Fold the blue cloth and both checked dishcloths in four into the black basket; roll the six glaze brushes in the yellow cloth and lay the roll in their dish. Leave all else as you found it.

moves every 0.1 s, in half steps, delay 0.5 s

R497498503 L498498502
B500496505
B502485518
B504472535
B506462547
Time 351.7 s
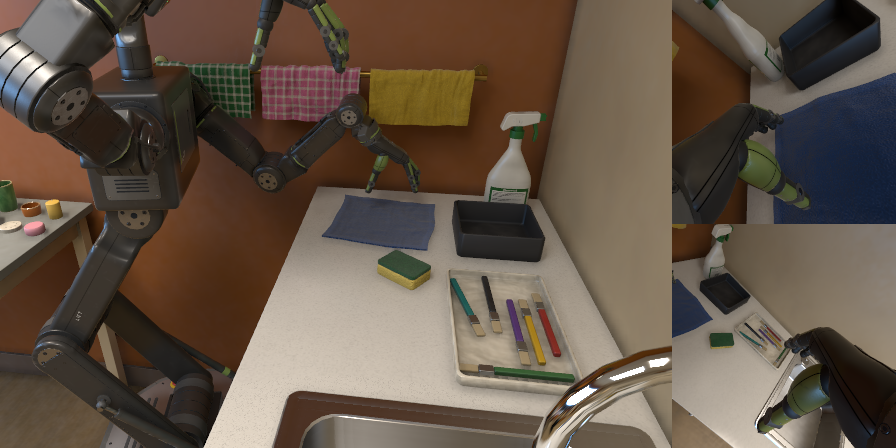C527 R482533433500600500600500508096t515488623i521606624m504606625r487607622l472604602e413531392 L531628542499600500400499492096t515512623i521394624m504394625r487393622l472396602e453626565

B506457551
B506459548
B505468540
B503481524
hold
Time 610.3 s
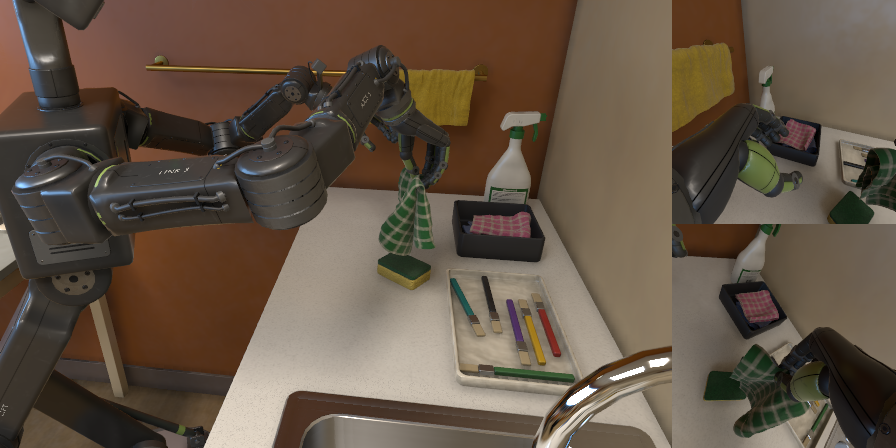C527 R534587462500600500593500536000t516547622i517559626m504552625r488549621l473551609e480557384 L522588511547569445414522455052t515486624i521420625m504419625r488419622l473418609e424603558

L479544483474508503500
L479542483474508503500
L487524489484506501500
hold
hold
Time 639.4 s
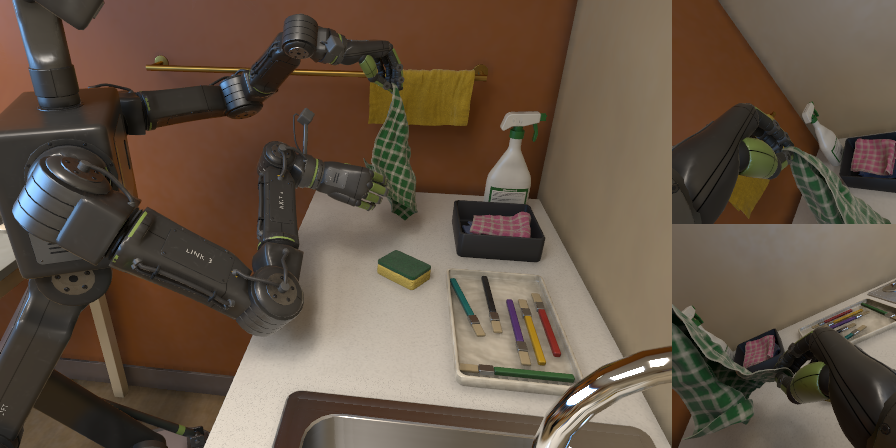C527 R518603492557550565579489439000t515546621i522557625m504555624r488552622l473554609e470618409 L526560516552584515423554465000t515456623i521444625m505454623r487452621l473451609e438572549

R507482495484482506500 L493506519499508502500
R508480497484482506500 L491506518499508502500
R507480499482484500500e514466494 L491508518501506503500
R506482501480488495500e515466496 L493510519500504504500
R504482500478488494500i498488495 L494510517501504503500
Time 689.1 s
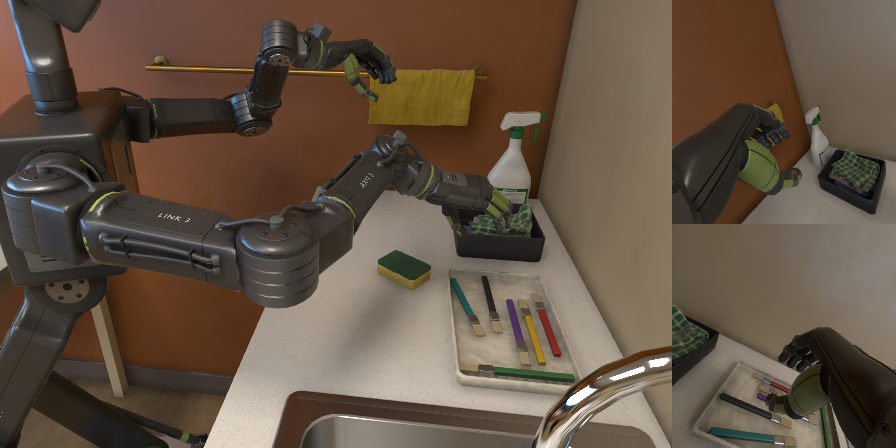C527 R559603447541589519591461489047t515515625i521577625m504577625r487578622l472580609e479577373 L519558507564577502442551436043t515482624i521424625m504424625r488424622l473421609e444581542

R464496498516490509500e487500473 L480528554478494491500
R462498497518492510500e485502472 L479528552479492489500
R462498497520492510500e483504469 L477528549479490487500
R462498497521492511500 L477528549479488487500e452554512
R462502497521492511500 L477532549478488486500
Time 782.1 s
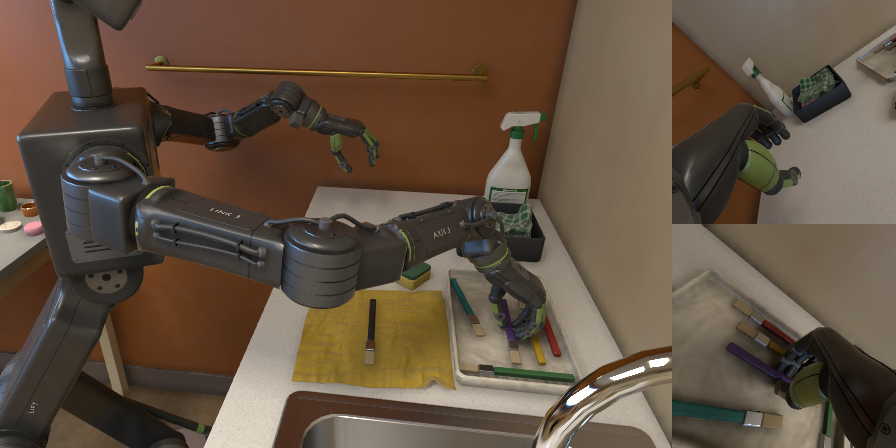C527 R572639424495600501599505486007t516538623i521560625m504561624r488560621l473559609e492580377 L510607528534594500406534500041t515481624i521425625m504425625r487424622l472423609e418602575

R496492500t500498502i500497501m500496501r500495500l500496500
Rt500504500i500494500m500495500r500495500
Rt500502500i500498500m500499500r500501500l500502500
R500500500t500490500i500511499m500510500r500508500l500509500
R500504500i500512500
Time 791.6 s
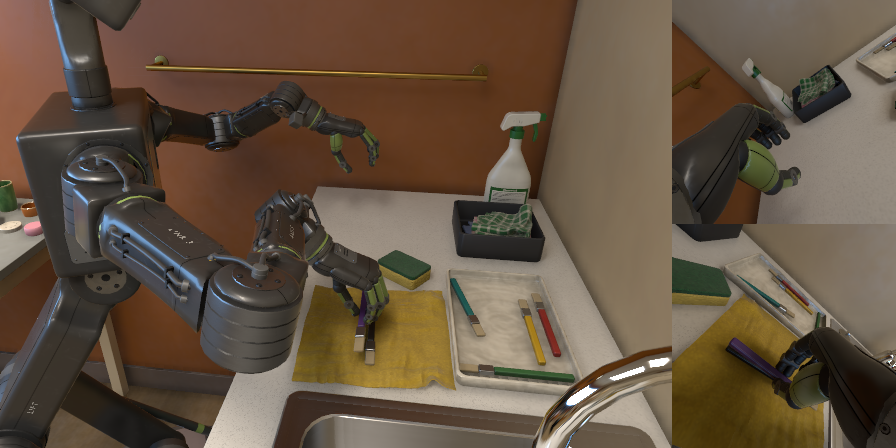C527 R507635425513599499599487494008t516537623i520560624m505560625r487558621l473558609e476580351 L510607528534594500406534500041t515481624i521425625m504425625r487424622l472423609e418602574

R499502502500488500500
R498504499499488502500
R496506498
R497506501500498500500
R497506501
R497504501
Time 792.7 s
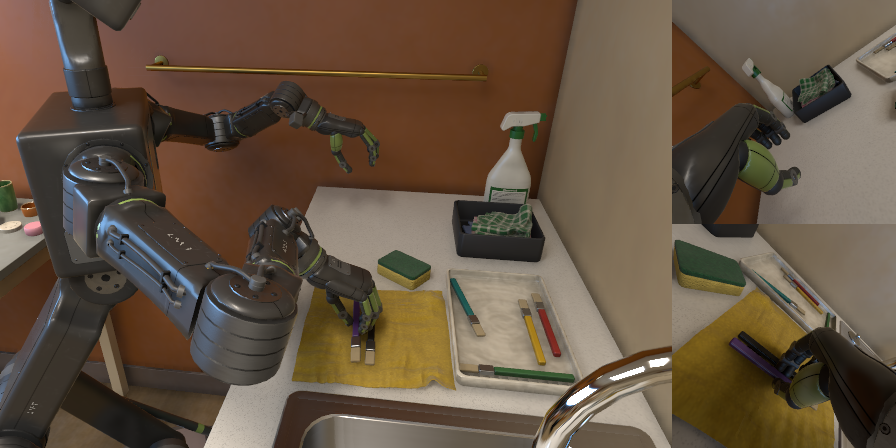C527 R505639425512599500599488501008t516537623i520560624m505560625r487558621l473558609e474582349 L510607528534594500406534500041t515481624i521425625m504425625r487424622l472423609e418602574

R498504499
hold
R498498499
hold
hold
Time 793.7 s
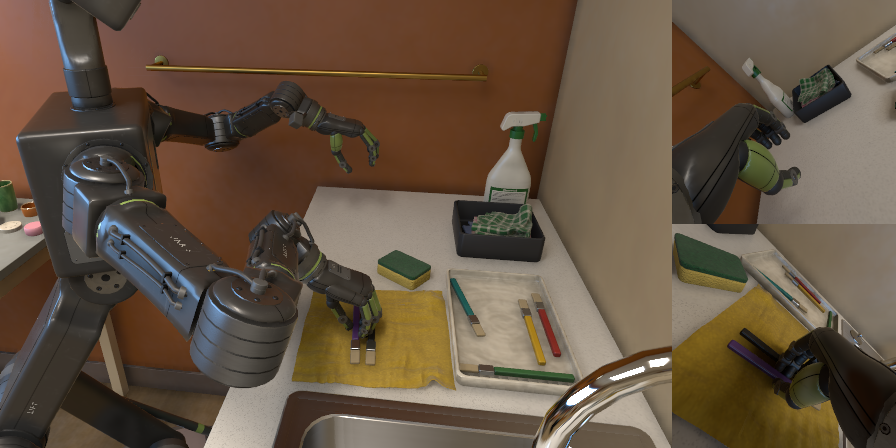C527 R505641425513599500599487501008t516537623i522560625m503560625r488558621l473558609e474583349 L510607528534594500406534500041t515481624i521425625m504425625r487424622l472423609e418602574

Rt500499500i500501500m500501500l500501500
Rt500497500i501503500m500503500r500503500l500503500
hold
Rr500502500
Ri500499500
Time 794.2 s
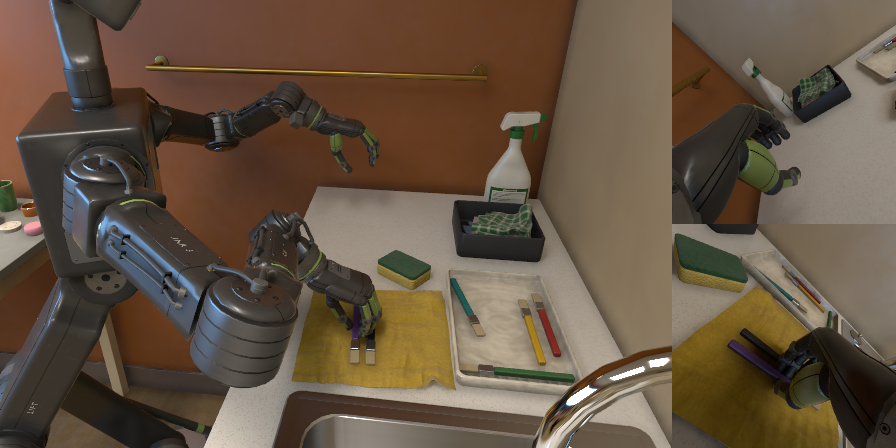C527 R505641425512599500599488501008t516537623i521561625m503560625r488559621l473558609e474583349 L510607528534594500406534500041t515481624i521425625m504425625r487424622l472423609e418602574

hold
R497492501
R500468500501500503500
R503446499500500504500t500498500i499501500m500501500r500503500l500506500
R510450498500500504500t500497501
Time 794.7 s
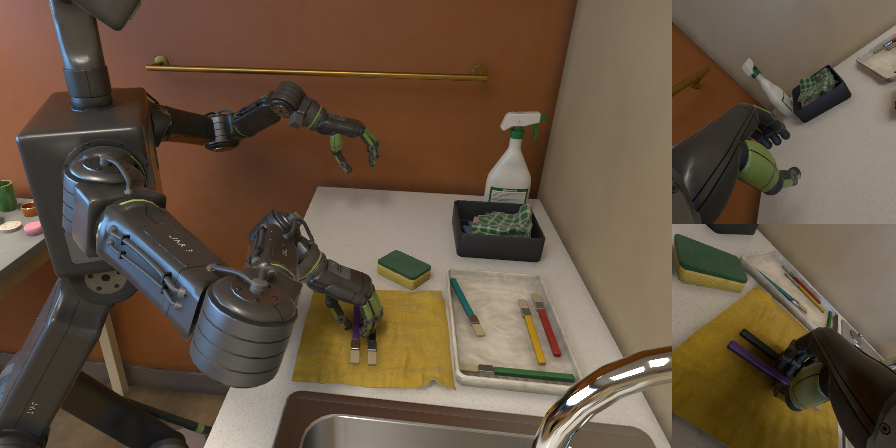C527 R505641425512599500599488501014t516534623i522564625m503563625r488562621l473561609e474583349 L510607528534594500406534500041t515481624i521425625m504425625r487424622l472423609e418602574

R521466499499502506500t500497501
R538478498501504507500t500497501i500501500m501501500
R555482500501504507500
R567484499499504506500
R576486499500504504500
R579488498500504504500e519490520
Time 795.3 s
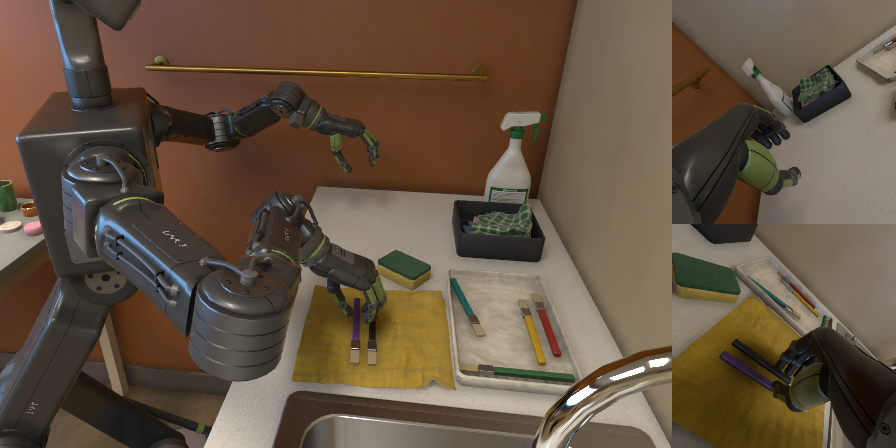C527 R506633425510600500600490501015t516532623i521563625m503564625r488564621l473566609e473579348 L510607528534594500406534500041t515481624i521425625m504425625r487424622l472423609e418602574

R579492498500504504500e523488526
R573494500500504504500
R567498499501504503500
R564498500501504503500
R563500499501504503500
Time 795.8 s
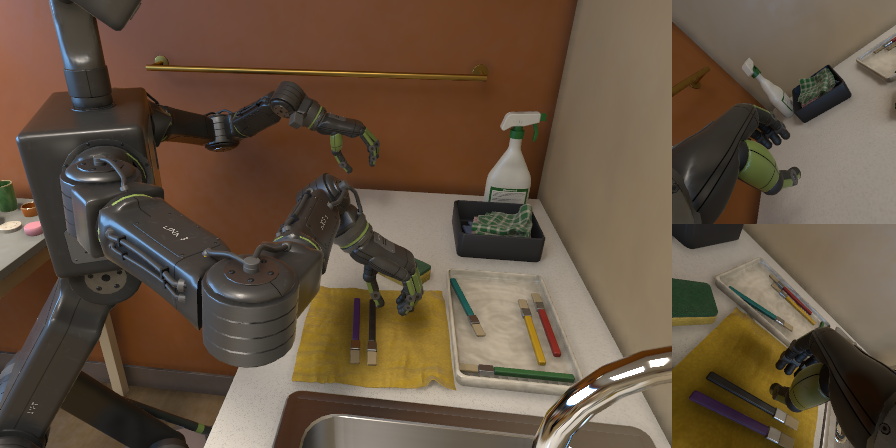C527 R522628425503600500600497497019t515530624i521564625m504564625r488565621l473567609e476577351 L510607528534594500406534500041t515481624i521425625m504425625r487424622l472423609e418602574

R564498500500504500500
R564500500500504500500
R564502500499504502500
R564502500
R562502501502502501500e523500544
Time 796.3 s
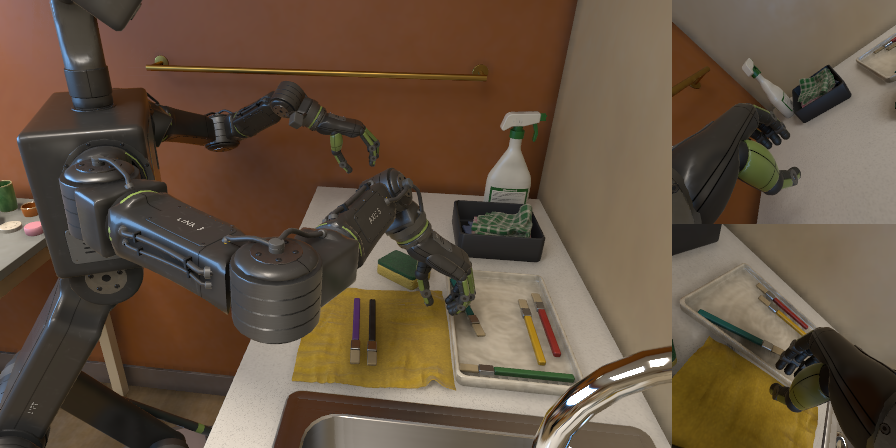C527 R543627425498600500600502493019t515530624i521564625m504564625r488565621l473567609e482576358 L510607528534594500406534500041t515481624i521425625m504425625r487424622l472423609e418602574

R560502500502504501500e522494546
R558502499500504500500e521502550
R554508499499504502500e519506553
R549520499e518512555
R541534497e513518548
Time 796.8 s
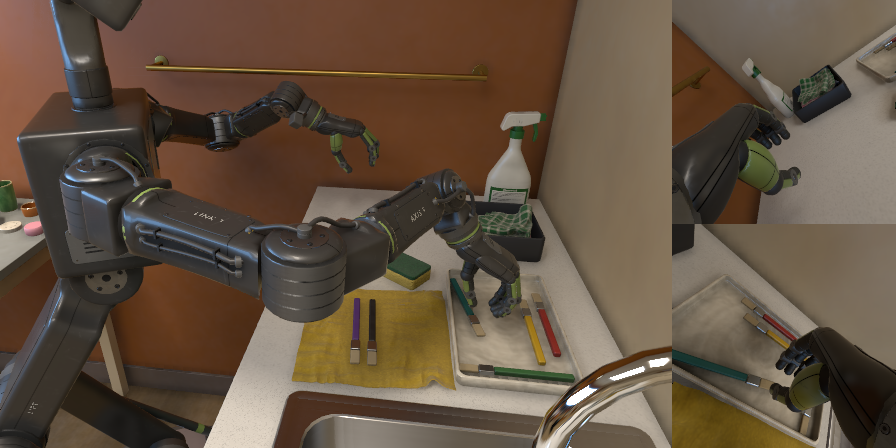C527 R561628425496600500599504490019t515530624i521564625m504564625r488565621l473567609e488577368 L510607528534594500406534500041t515481624i521425625m504425625r487424622l472423609e418602574

R523522498e506512529
R505506498
hold
hold
hold
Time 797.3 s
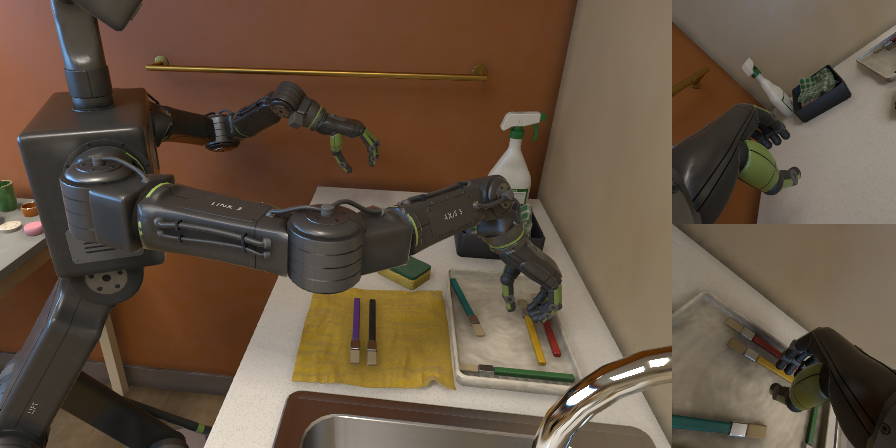C527 R578631425494600501599506487019t515530624i521564625m504564625r488565621l473567609e493578381 L510607528534594500406534500041t515481624i521425625m504425625r487424622l472423609e418602575

hold
R497502501
R497506501
R498508499
R498508499501500498500
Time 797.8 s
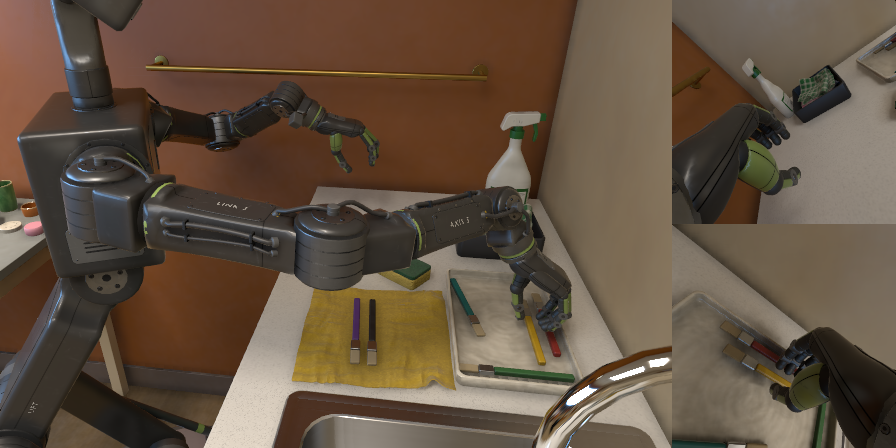C527 R581634424494600501599506487019t515530624i521564625m504564625r488565621l473567609e494579385 L510607528534594500406534500041t515481624i521425625m504425625r487424622l472423609e418602575

R498508499
R496506500
R493502501
R489502499
R488502501
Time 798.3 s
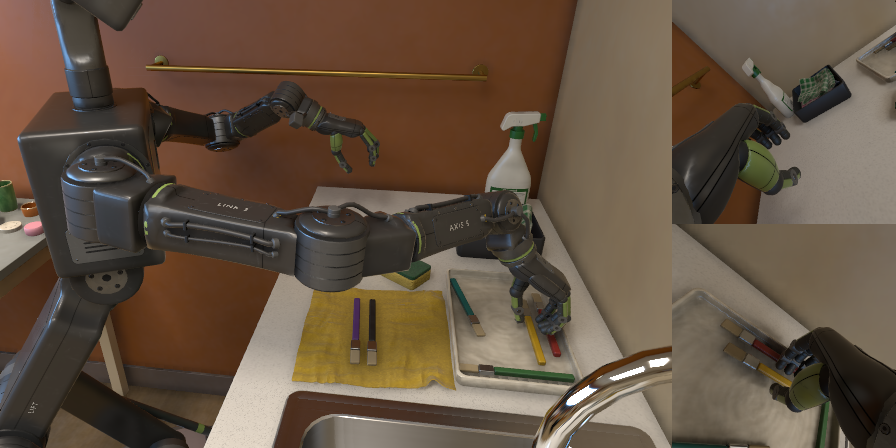C527 R581636424494600501599506487019t515530624i521564625m504564625r488565621l473567609e494580385 L510607528534594500406534500041t515481624i521425625m504425625r487424622l472423609e418602575

R488502501
R491502500
R491502500
R491502500
R494502499
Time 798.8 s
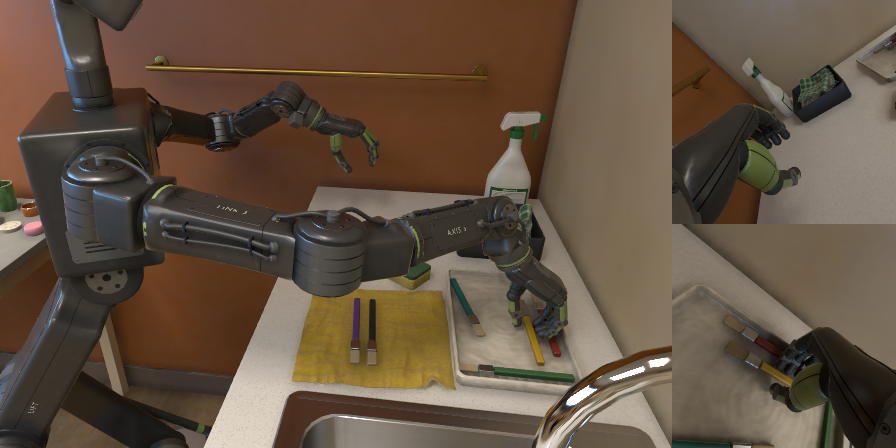C527 R580638424495600501599505487019t515530624i521564625m504564625r488565621l473567609e494581384 L510607528534594500406534500041t515481624i521425625m504425625r487424622l472423609e418602575

R496502500
R496504500
R497498501
hold
hold
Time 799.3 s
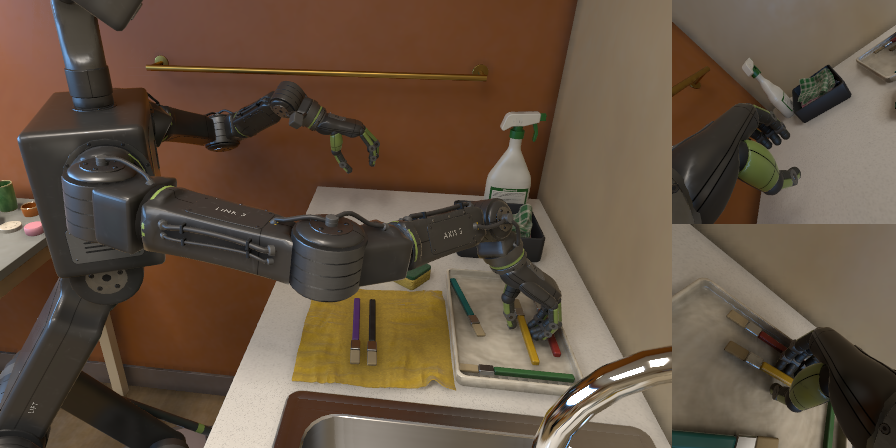C527 R578639425495600501599505487019t515530624i521564625m504565625r488565621l473567609e493581382 L510607528534594500406534500041t515481624i521425625m504425625r487424622l472423609e418602575

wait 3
Ri500501501
hold
Rt500502500i499500500r500496500l499496500
Rt500506499i500498499m500498500
Rt500510497i500495498m500497499
Rt501511497i500495499m500497499
Ri500496499r500498500l500498500
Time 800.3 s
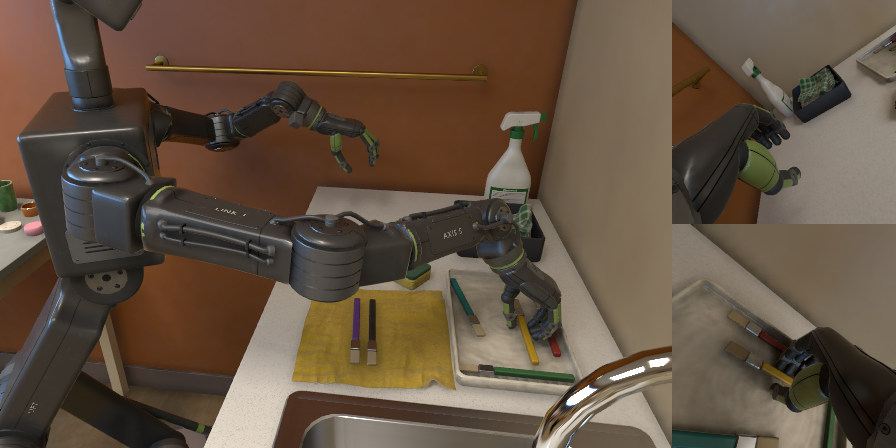C527 R578639425495600501599505487019t515530624i521564625m504565625r488565621l473567609e493581382 L510607528534594500406534500041t515481624i521425625m504425625r487424622l472423609e418602575

Rt500505499r500497500l500497500
Ri500495499m500498500
Rt500505499r500498499l500498500
R496500498t500506498r500498499
Rt500508498m500498500l500498500
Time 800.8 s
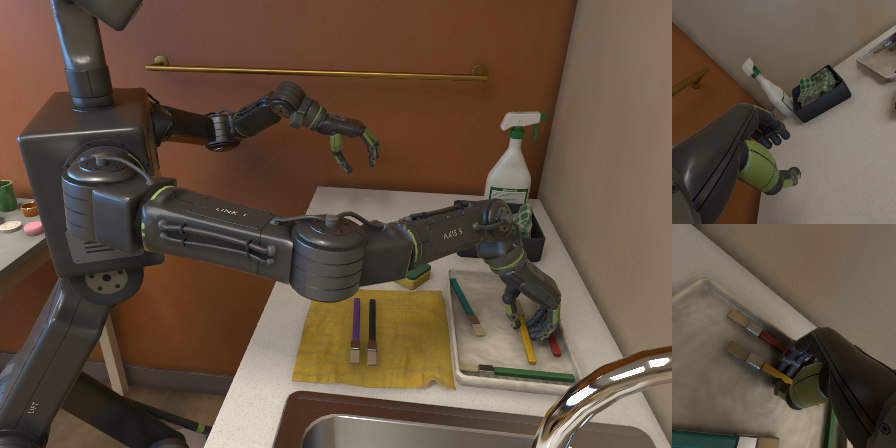C527 R578639425495600501599505487009t516537623i521561625m504562624r488561622l472563609e493582382 L510607528534594500406534500041t515481624i521425625m504425625r487424622l472423609e418602575

Ri500495499r500499500
hold
Ri499494498m500498499l500499500
R497500501t500508497m500497499
hold
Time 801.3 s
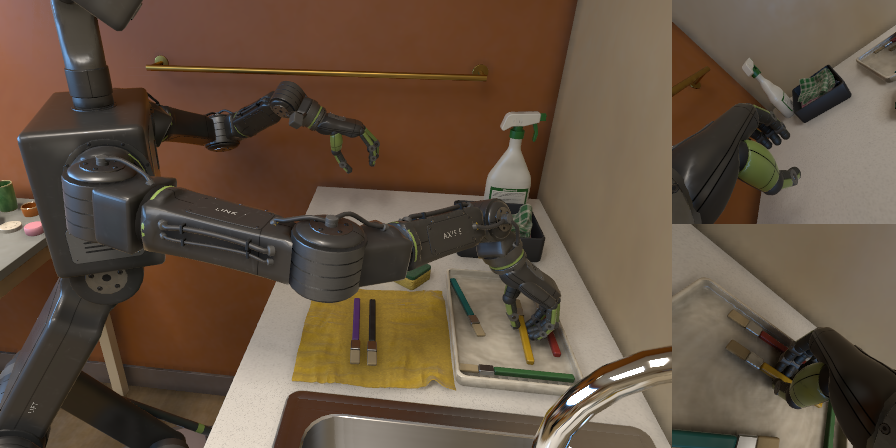C527 R578639425495600501599505487008t516537623i521560625m504561625r488559621l472560609e493582382 L510607528534594500406534500041t515481624i521425625m504425625r487424622l472423609e418602575

R498498499
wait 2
R498492499
R496488500
R496484500
R498484499
R498484499
R497486501
hold
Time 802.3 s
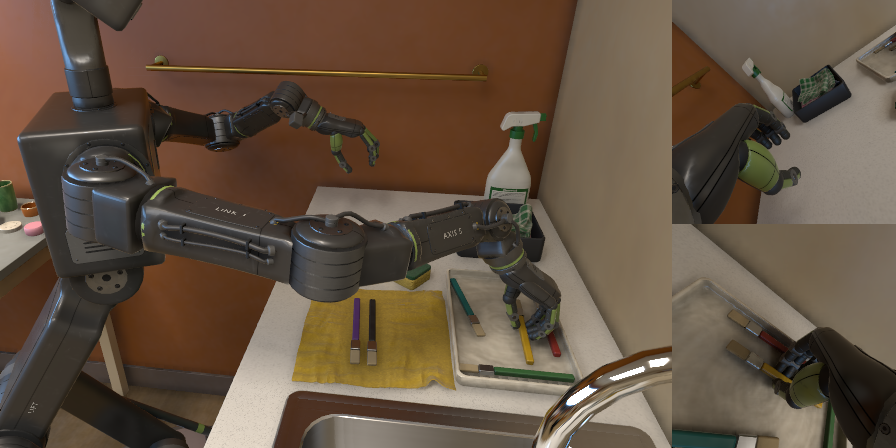C527 R578639425495600501599505487008t515537623i520560625m504560625r488559622l472558609e493581382 L510607528534594500406534500041t515481624i521425625m504425625r487424622l472423609e418602575

hold
R498496499
hold
R496492500
R487474500
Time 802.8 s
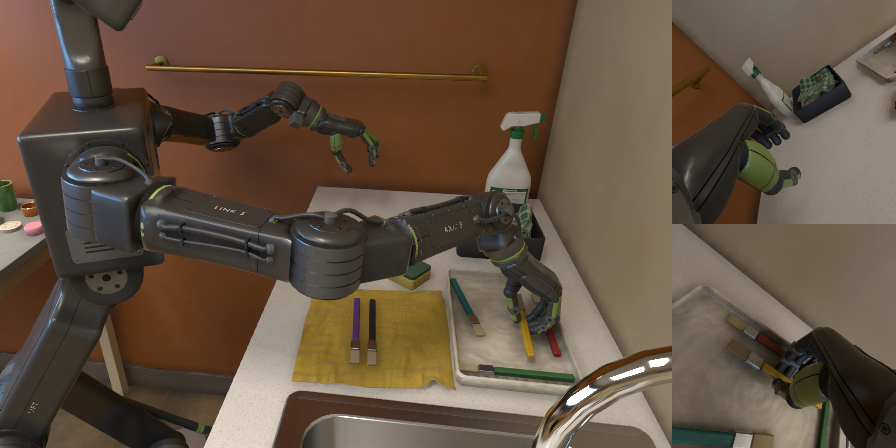C527 R578636425495600501599505487008t515537623i520560625m504560625r488559622l472558609e493580382 L510607528534594500406534500041t515481624i521425625m504425625r487424622l472423609e418602575

R477456498498500499500
R469460496
R461474497500498500500
R455484496
R451488496
R446490497499498502500
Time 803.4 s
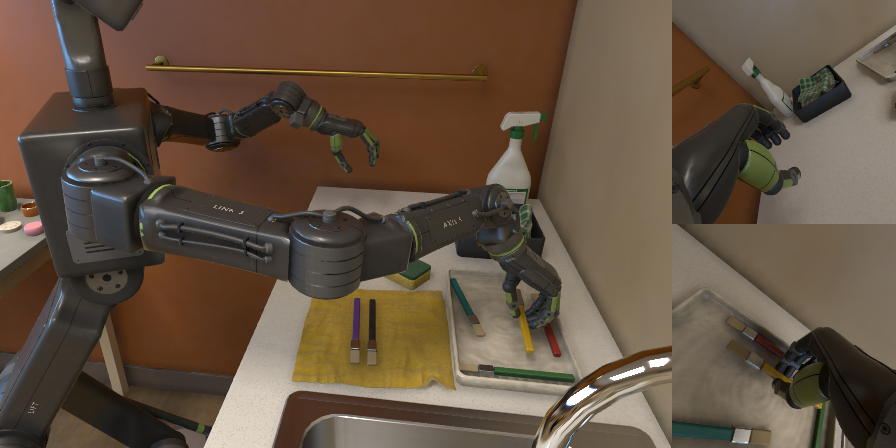C527 R577632425495600501599505487008t515537623i520560625m504560625r488559622l472558609e493579380 L510607528534594500406534500041t515481624i521425625m504425625r487424622l472423609e418602575

R444492497e484492468
R441492498500498500500e484488468
R438492499500498500500
R438496499
R443494499502498501500
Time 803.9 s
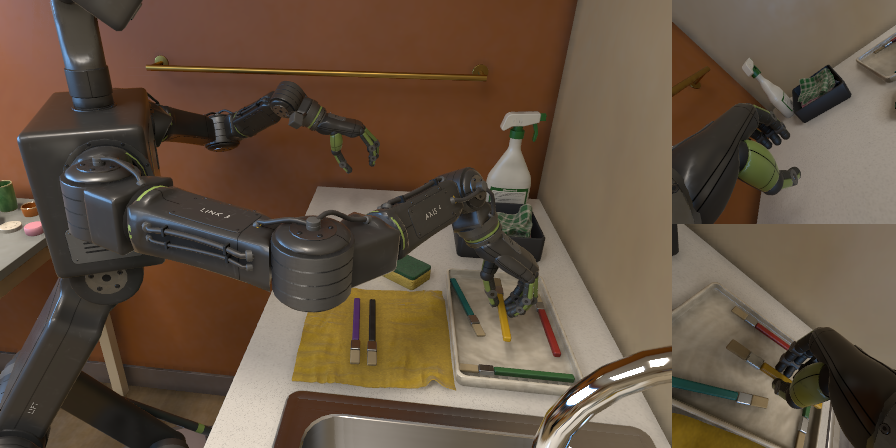C527 R565627424495600500599505488008t515537623i520560625m504560625r488559622l472558609e490577371 L510607528534594500406534500041t515481624i521425625m504425625r487424622l472423609e418602575

R443498499
R443498499499498502500
R444498502
R444500502500498500500
R442502501500498500500
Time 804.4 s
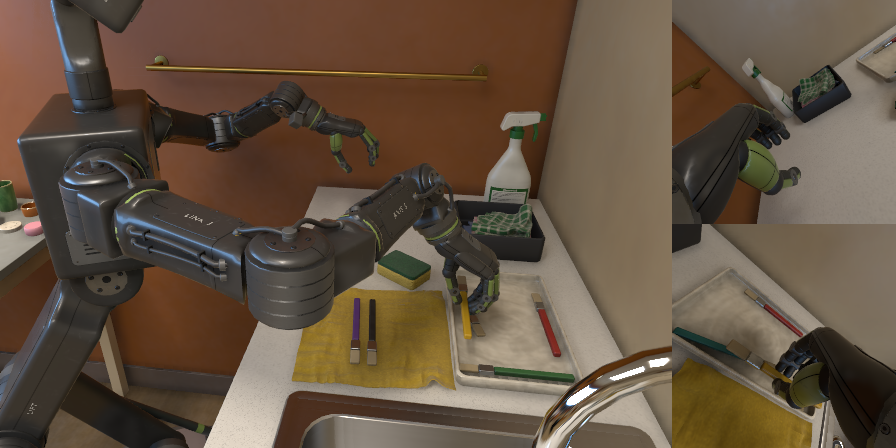C527 R549626423496600500599504490008t515537623i520560625m504560625r488559622l472558609e484575361 L510607528534594500406534500041t515481624i521425625m504425625r487424622l472423609e418602575

R441502503
R443502504500498500500
R445504503500496500500e490494489
R446506501
R450506503
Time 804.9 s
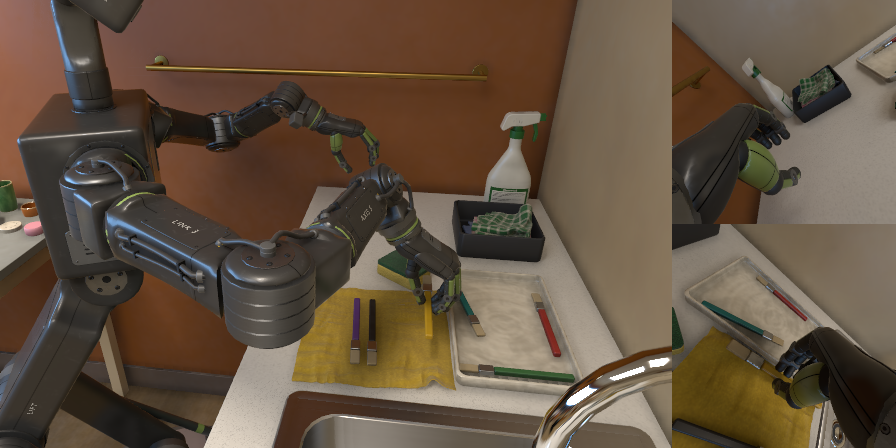C527 R534626423495600500600505492008t515537623i520560625m504560625r488559622l472558609e480575355 L510607528534594500406534500041t515481624i521425625m504425625r487424622l472423609e418602574

R453512502499498502500
R457516502
R459528503
R463536502500498500500
R478524500
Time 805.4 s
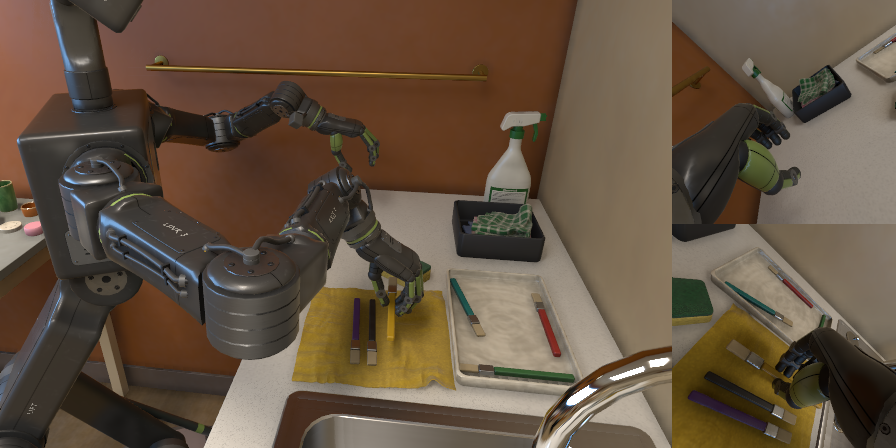C527 R519628424496600500600504494008t515537623i520560625m504560625r488559622l472558609e476575351 L510607528534594500406534500041t515481624i521425625m504425625r487424622l472423609e418602574

hold
R497498501
hold
hold
R500502500500498500500
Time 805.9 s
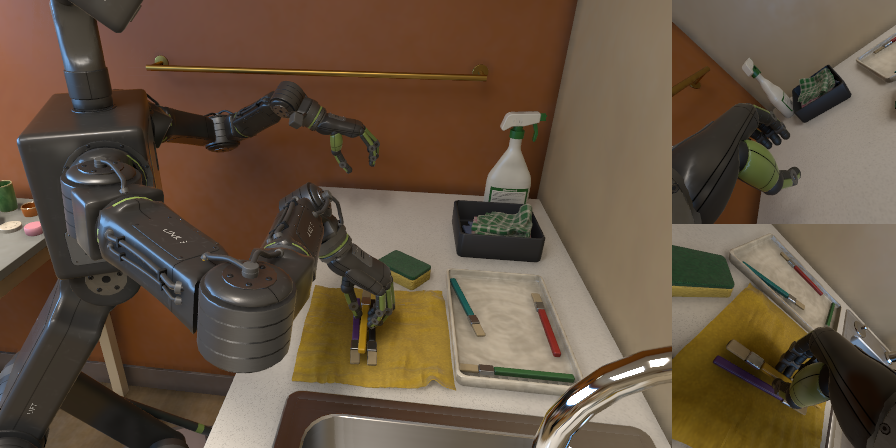C527 R508635424495600500600505495008t515537623i520560625m504560625r488559622l472558609e475578349 L510607528534594500406534500041t515481624i521425625m504425625r487424622l472423609e418602574

R502504501502496501500
R501506503
R499506502
R498506499
R498504499
R498504499
R497504501
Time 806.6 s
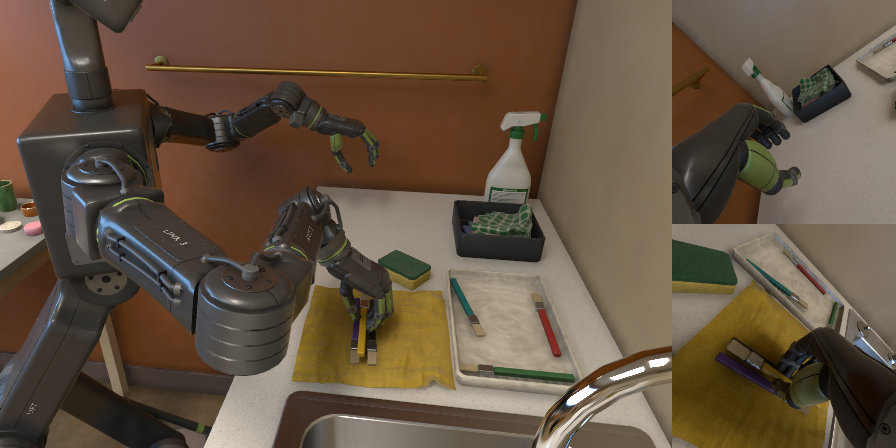C527 R509636424495600500600505497008t515537623i520560625m504560625r488559622l472558609e474579349 L510607528534594500406534500041t515481624i521425625m504425625r487424622l472423609e418602574

R497506501
R497506501
R497498501
hold
R498498499
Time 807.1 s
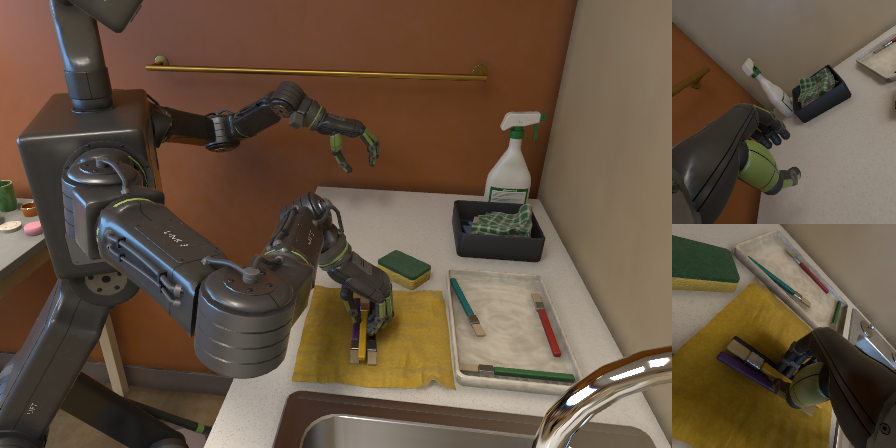C527 R509638425494600501600506497008t515537623i520560625m504560625r488559622l472558609e474580349 L510607528534594500406534500041t515481624i521425625m504425625r487424622l472423609e418602574

hold
hold
hold
Rt499507498i501496499
Rt500503500i500498500m500499500
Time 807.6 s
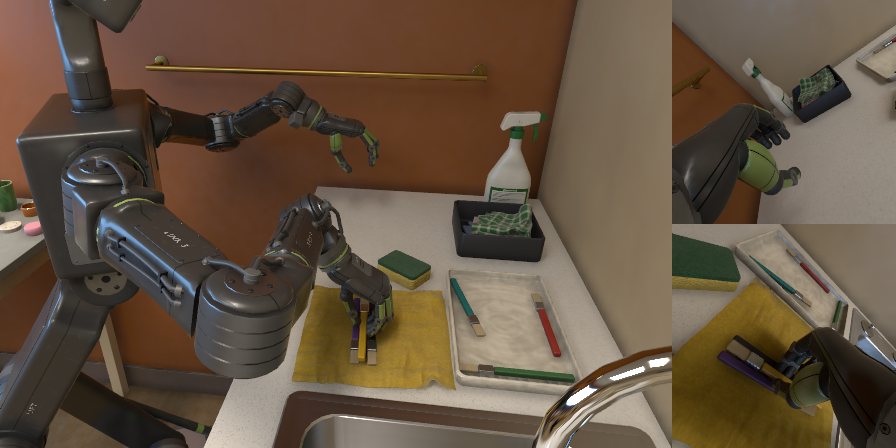C527 R509639425495600501600505497008t515537623i520560625m504560625r488559622l472558609e474580349 L510607528534594500406534500041t515481624i521425625m504425625r487424622l472423609e418602574

Rt500499500i500501500m500501500r500501500l500501500
R498496499t500497500i499503500m500503500r500503500l500503500
Ri500503500m500503500r500504500l500504500
hold
Rt500497500m500502500r500504500l500507500
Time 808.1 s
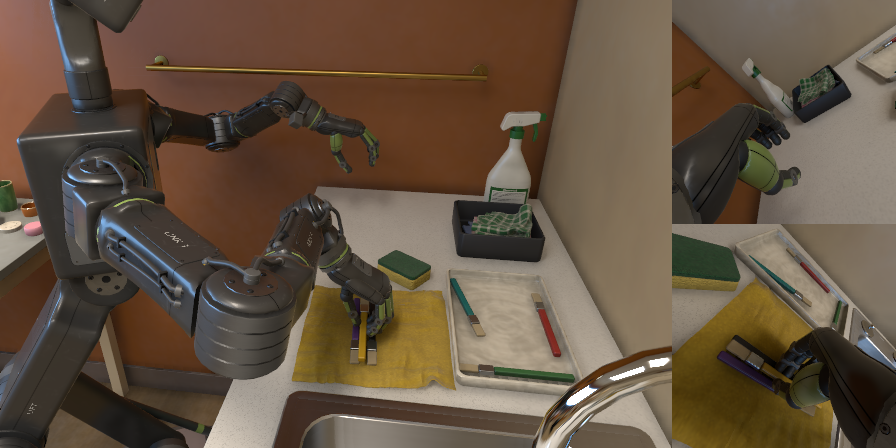C527 R509639425494600501600506497008t515536623i521560625m504560625r488559622l472558609e474580349 L510607528534594500406534500041t515481624i521425625m504425625r487424622l472423609e418602574

Rt500497500i500501500
Rt500497500
Rt500498501i500501500
Rt500498501
hold
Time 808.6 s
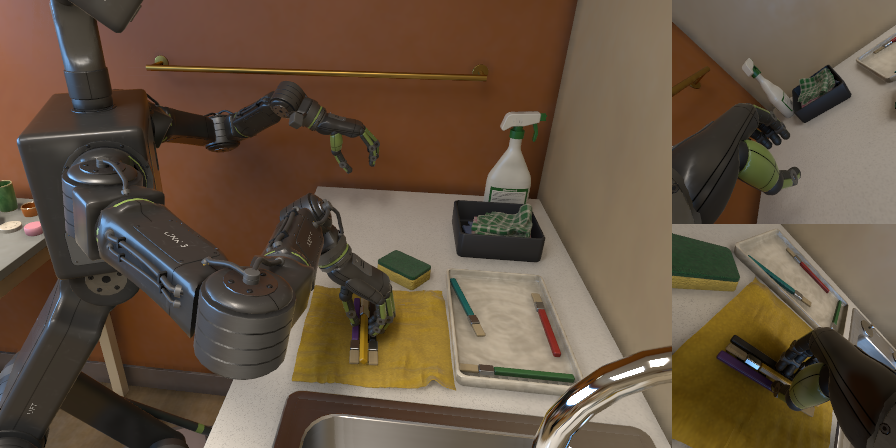C527 R509639424494600501600506497014t515533624i521563625m504563625r488563622l472562609e474580349 L510607528534594500406534500041t515481624i521425625m504425625r487424622l472423609e418602574

hold
R497472501498500499500
R501448503
R512452503
R526470501
R544480501500502500500
R561484502500504500500
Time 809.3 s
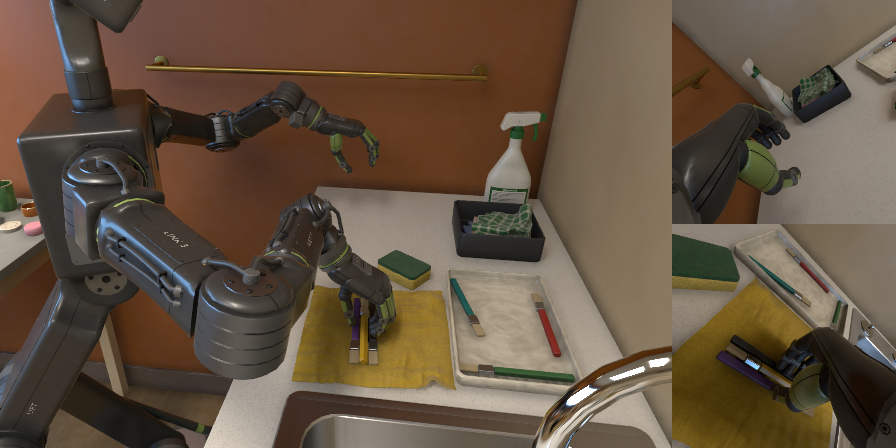C527 R509639425494600501600506497020t515529625i521564625m504564625r488566622l472567609e474580349 L510607528534594500406534500041t515481624i521425625m504425625r487424622l472423609e418602574

R572486501500504500500
R577488501
R576490503501504498500e524492529
R573492504
R569496504500502500500
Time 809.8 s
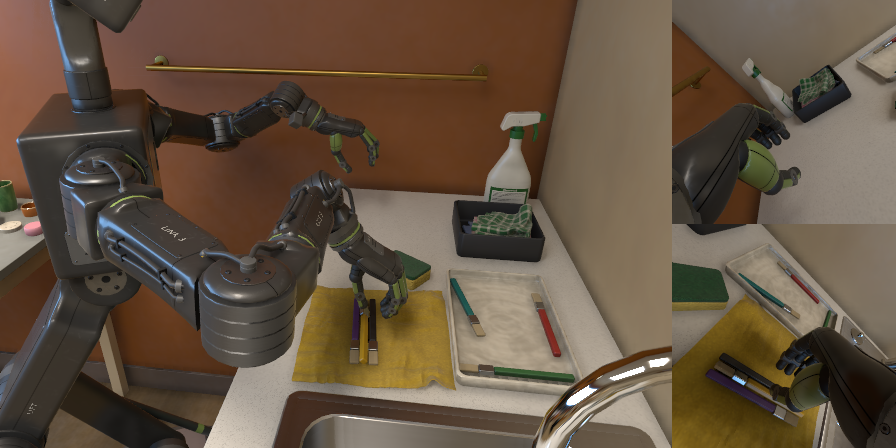C527 R515629425495600500600505496020t515529625i521564625m504564625r488566622l472567609e476577350 L510607528534594500406534500041t515481624i521425625m504425625r487424622l472423609e418602574

R564498504500502500500
R564498506
R563500508499504497500
R563500508
R563500508501502498500
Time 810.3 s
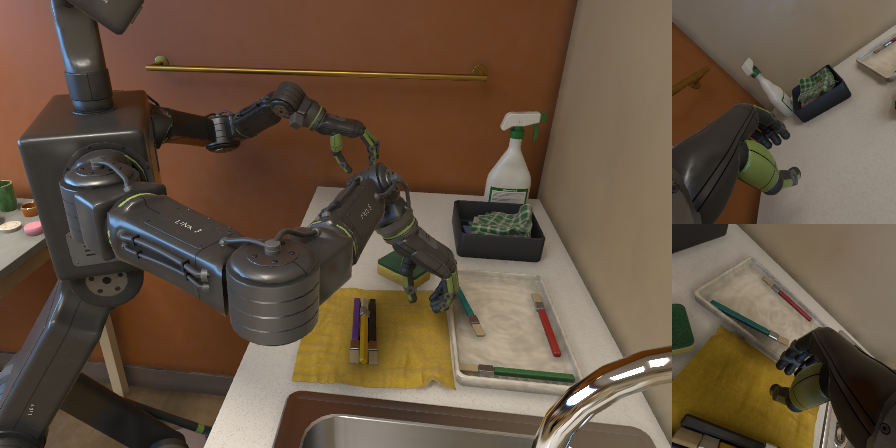C527 R536627426495600500600505493020t515529625i521564625m504564625r488566622l472567609e481576357 L510607528534594500406534500041t515481624i521425625m504425625r487424622l472423609e419603574

R562500510501502498500e524494547
R562500510500502500500e521498550
R563500508501502498500e520502552
R559504506501504498500
R557504505
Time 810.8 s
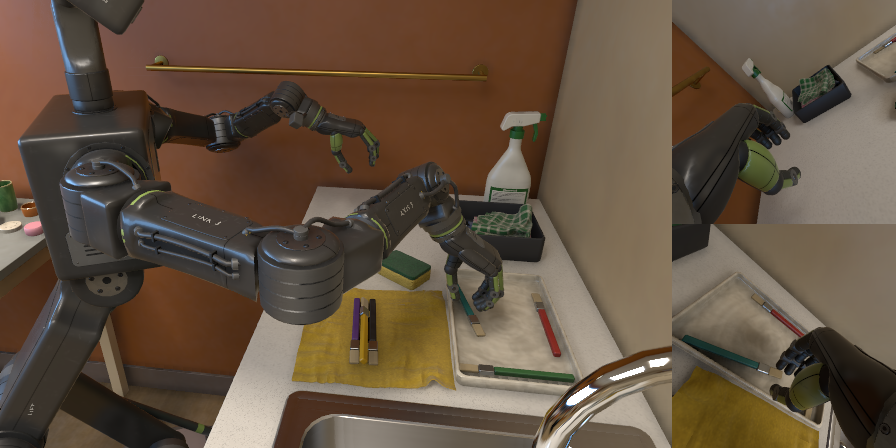C527 R555627427494600500599506491020t515529625i521564625m504564625r488566622l472567609e487577367 L510607528534594500406534500041t515481624i521425625m504425625r487424622l472423609e419603574

R553506505
R549520504
R544530501
R527520500
hold
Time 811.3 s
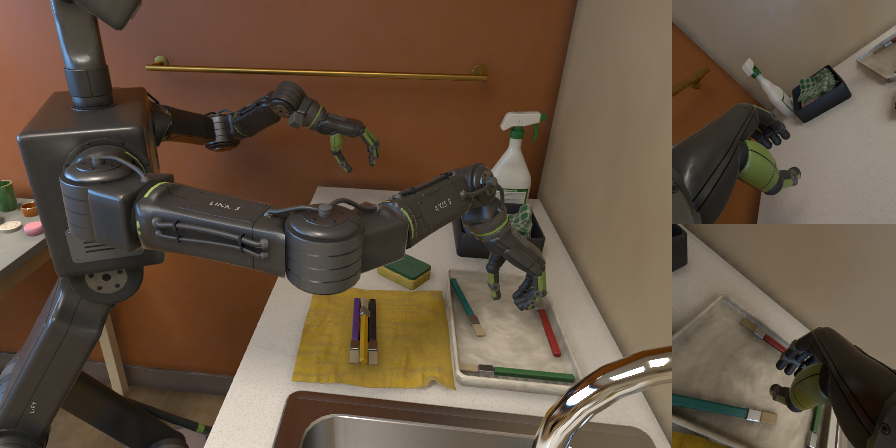C527 R573628430494600501599506488020t515529625i521564625m504564625r488566622l472567609e493576380 L510607528534594500406534500041t515481624i521425625m504425625r487424622l472423609e418602575

R496498498500502500500
hold
hold
hold
hold
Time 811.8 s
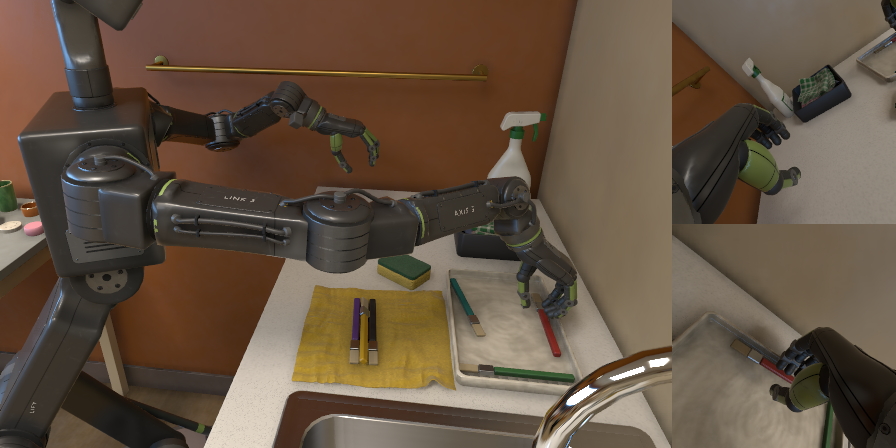C527 R586633431495600501599505488020t515529625i521564625m504564625r488566622l472567609e496579395 L510607528534594500406534500041t515481624i521425625m504425625r487424622l472423609e418602575

R498502499498500495500
R499508497498500490500
R497510496498500490500
R499508497500500491500
R498504499
hold
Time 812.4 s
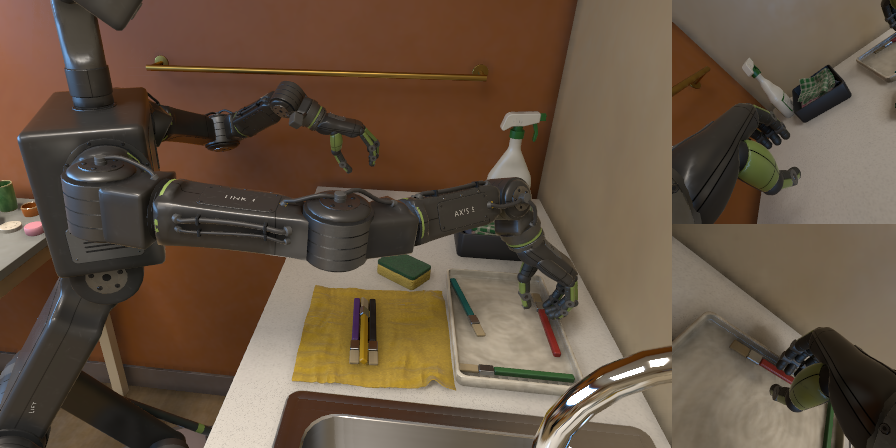C527 R586633431494600501599506487020t515529625i521564625m504564625r488566622l472567609e496579396 L510607528534594500406534500041t515481624i521425625m504425625r487424622l472423609e418602575

hold
hold
hold
hold
R496498498
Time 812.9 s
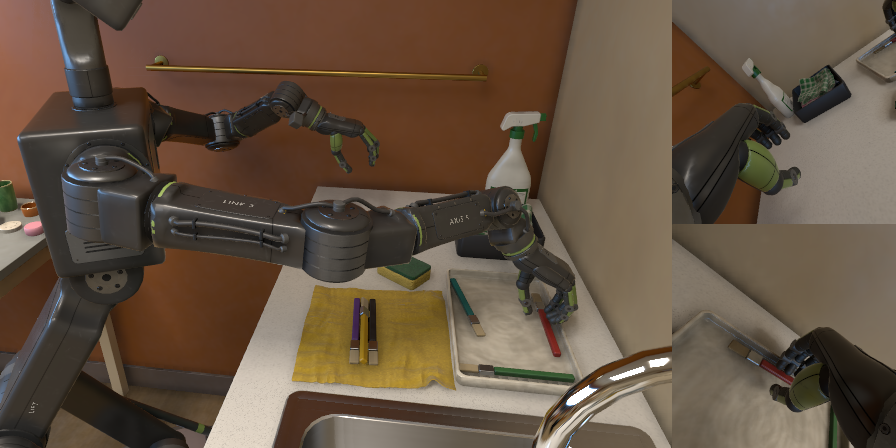C527 R587635430502600500599498487020t515529625i521564625m504564625r488566622l472567609e496581392 L510607528534594500406534500041t515481624i521425625m504425625r487424622l472423609e418602575

hold
hold
R496496500
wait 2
R497500501
R497504501
R497504501
R496504498
R496504498
R496502498
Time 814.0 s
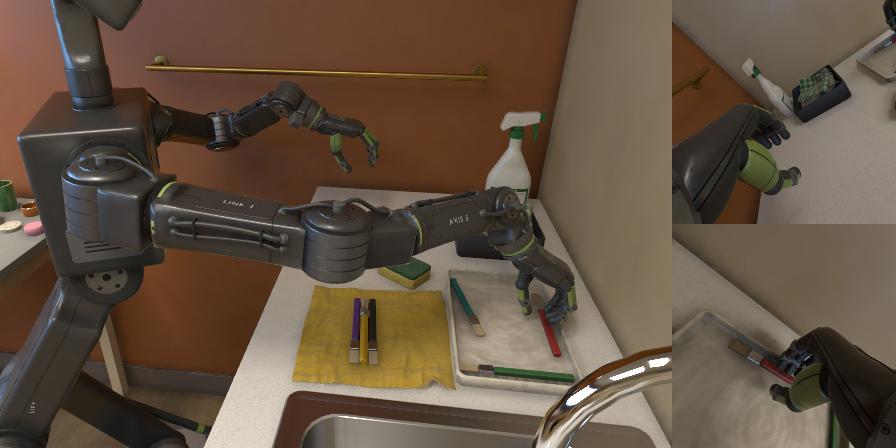C527 R586635430502600500599498487020t515529625i521564625m504564625r488566622l472567609e496581392 L510607528534594500406534500041t515481624i521425625m504425625r487424622l472423609e418602575

R496498498
Ri501501501
hold
hold
R497498501
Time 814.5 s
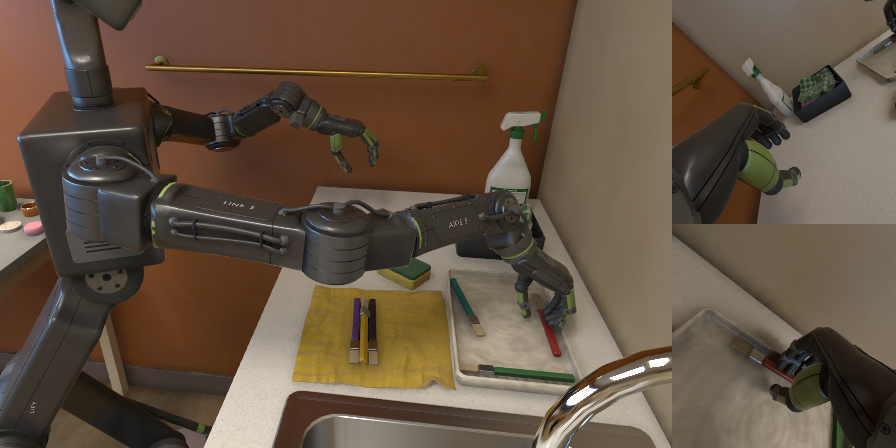C527 R587637430502600500599498487020t515529625i521564625m504564625r488566622l472567609e496582392 L510607528534594500406534500041t515481624i521425625m504425625r487424622l472423609e418602575

hold
Ri500502500
R496498500
R491498500
R489498499
R489498499i499500500
R491498500
R491498500i499499499
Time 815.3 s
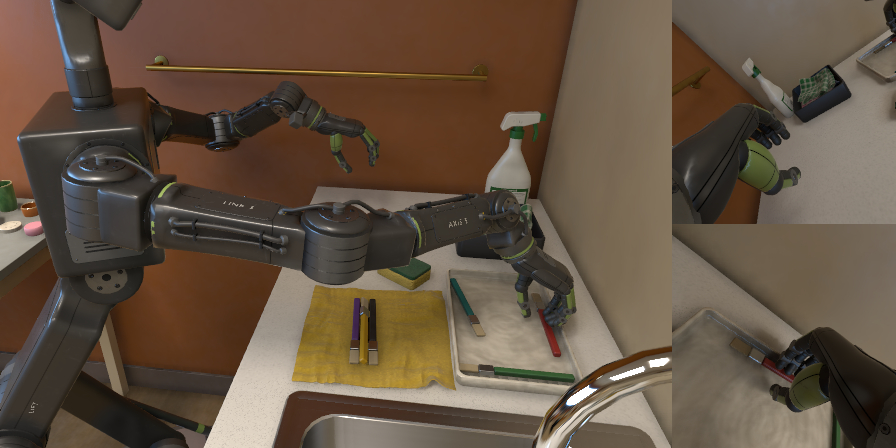C527 R586637430502600500599498487020t515529625i521565626m504564625r488566622l472567609e496582392 L510607528534594500406534500041t515481624i521425625m504425625r487424622l472423609e418602575

R491498500i500498499
R491498500
R491498500
R491498500i500500501
R491498500
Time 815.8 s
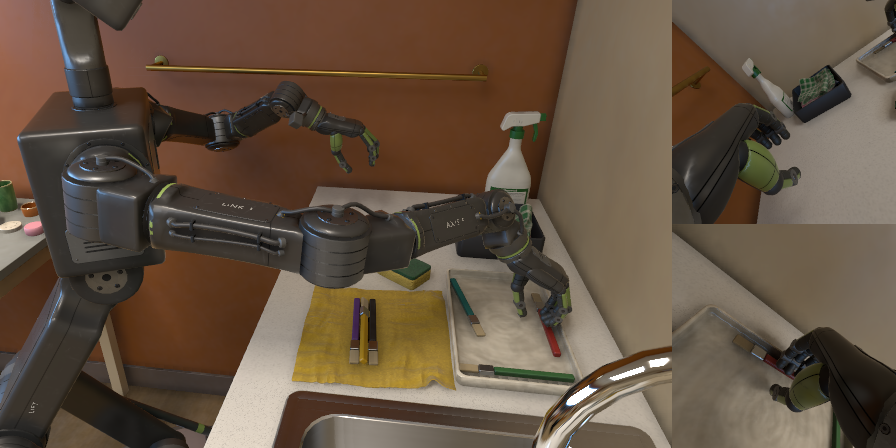C527 R585637431502600500599498487021t515529625i521566626m504564625r488566622l472567609e495582390 L510607528534594500406534500041t515481624i521425625m504425625r487424622l472423609e418602575

R489498499
R489498499
R491498500
R492498503
R492498503
